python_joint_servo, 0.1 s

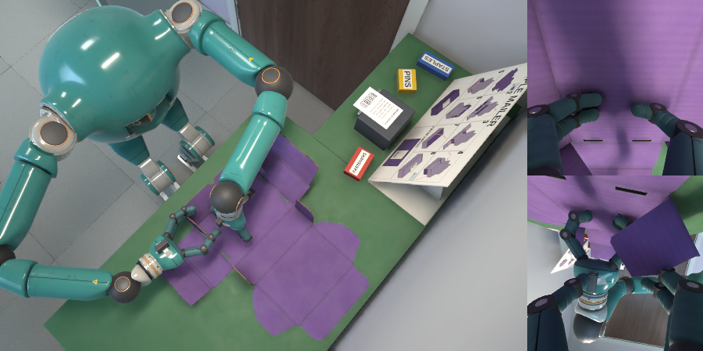R joints 95 88 -66 106 -6 47 -14, 511 -110 102, 1 98 -21, -97 -4 -22, 75, tips 0 -45 145, 12 49 146, -12 44 146. L joints 130 34 -81 77 -79 85 70, 546 -55 2, 1 -7 -100, 100 -2 1, 37, tips 0 29 130, 12 -24 129, -12 -28 131. Torso joints 300. Base. Camera 817 -140 1159, -26 20 -95, 70 71 -4
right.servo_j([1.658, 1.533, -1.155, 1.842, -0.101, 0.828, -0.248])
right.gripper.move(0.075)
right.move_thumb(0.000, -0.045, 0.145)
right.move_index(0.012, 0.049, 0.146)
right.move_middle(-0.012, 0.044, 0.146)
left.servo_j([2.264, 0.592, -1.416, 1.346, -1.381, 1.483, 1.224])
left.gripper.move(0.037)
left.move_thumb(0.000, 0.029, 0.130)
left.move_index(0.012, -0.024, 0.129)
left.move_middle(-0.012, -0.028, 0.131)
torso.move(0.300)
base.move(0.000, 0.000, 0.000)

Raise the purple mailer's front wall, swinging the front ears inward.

right.servo_j([1.636, 1.459, -1.177, 1.723, -0.058, 0.877, -0.192])
right.gripper.move(0.069)
right.move_thumb(0.000, -0.045, 0.146)
right.move_index(0.012, 0.037, 0.147)
left.servo_j([2.253, 0.590, -1.422, 1.348, -1.383, 1.475, 1.223])
left.gripper.move(0.042)
left.move_index(0.012, -0.034, 0.134)
left.move_middle(-0.012, -0.030, 0.132)
